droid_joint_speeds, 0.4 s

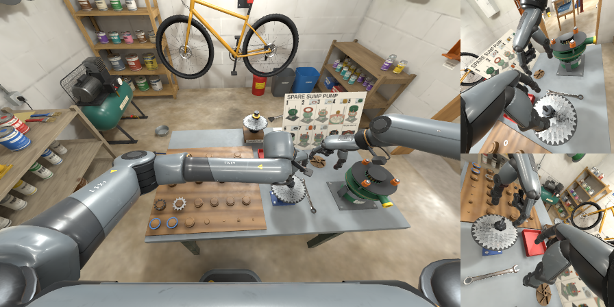R joints 58 100 -78 112 123 -36 -46, 504 -357 208, 0 -1 -100, 61 80 -1, 50, tips 16 1 124, 28 91 125, 6 44 75, -13 40 66. L joints 61 15 -75 99 38 -61 58, 449 -232 202, -13 -12 -98, -71 70 1, 40, tips 17 -8 123, 27 -84 125, 6 -43 75, -13 -40 67. Torso joints 796. Base. Head 0 50. Camera 127 0 706, 64 0 -77, 0 -100 0

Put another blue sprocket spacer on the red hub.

[0.00, 0.00, 0.00, 0.00, 0.00, 0.00, 0.00, 0.48, 0.000, 0.000, 0.000, 0.000, 0.000, 0.000, 0.000, 0.000, 0.000, 0.000, 0.000, 0.000, 0.01, 0.00, 0.01, 0.01, 0.01, -0.01, 0.00, 0.53, 0.000, 0.013, 0.002, 0.003, -0.015, 0.003, 0.000, 0.000, 0.000, 0.000, 0.000, 0.000, 0.000, 0.000, 0.000, 0.000, 0.00, 0.00]
